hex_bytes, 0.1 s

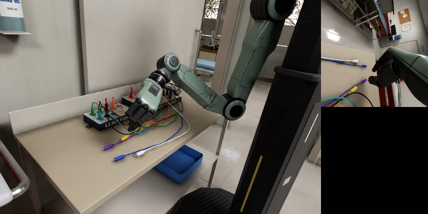R -68 329 585, -57 82 -8, 3 -7 -100, 8, tips 20 37 149, 21 75 150, 8 52 89, -13 48 79. Base. Camera 424, 4 40 92, 100 -9 0

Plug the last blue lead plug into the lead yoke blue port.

83785684471275C6F3EDF800800800800800800800800800800800800800800800
